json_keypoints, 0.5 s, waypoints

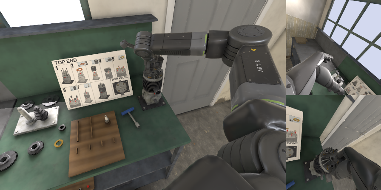R 513 -394 1057, 0 0 -100, 49 -87 0, 2, tips 15 34 124, 16 56 126, 6 45 63, -10 43 56, -22 42 51. L 281 352 1432, 71 -55 -43, -63 -78 -3, 96, tips 15 12 123, 21 -106 124, 4 -106 125, -13 -107 122, -28 -104 102. Base. Head -34 45. Camera 57 -44 1472, 58 -39 -71, -55 -83 0
{"right": {"points": [512.6, -394.1, 1176.7, 507.6, -384.5, 1056.6, 518.5, -403.7, 1056.7], "thumb": [15.0, 33.7, 124.2], "index": [16.0, 56.2, 125.6], "middle": [6.2, 45.4, 63.1], "ring": [-9.9, 42.5, 56.0], "little": [-21.7, 41.7, 50.6]}, "left": {"points": [195.3, 418.2, 1483.9, 244.4, 306.7, 1429.9, 316.9, 397.1, 1433.7], "thumb": [15.0, 12.0, 123.1], "index": [21.1, -105.7, 124.2], "middle": [4.0, -106.2, 125.3], "ring": [-12.6, -106.9, 121.5], "little": [-28.2, -104.4, 102.2]}, "base": [0.0, 0.0, 0.000], "head": [-0.587, 0.791]}

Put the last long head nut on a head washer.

{"right": {"points": [513.1, -394.5, 1176.3, 506.7, -383.0, 1056.4, 519.5, -405.4, 1056.3], "thumb": [15.0, 30.6, 124.4], "index": [16.0, 59.1, 126.0], "middle": [6.1, 44.2, 64.1], "ring": [-10.1, 42.8, 55.9], "little": [-21.3, 41.7, 50.5]}, "left": {"points": [195.4, 417.4, 1484.1, 244.6, 305.9, 1430.0, 317.0, 396.5, 1433.8]}, "base": [-0.2, 0.2, 0.001], "head": [-0.586, 0.791]}
